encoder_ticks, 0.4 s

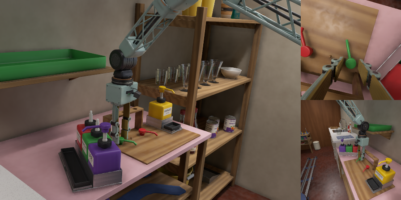R joints 2 62 75 0 44 -9, 976 -40 48, -1 0 -100, -12 99 0, 50. Torso joints 206. Base. Camera 158 827 580, 58 -76 -29, -78 -62 7
2076,2755,2898,2048,2544,1944,50,206,0,0,2048

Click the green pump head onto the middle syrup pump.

2076,2756,2901,2048,2537,1944,50,206,0,0,2048
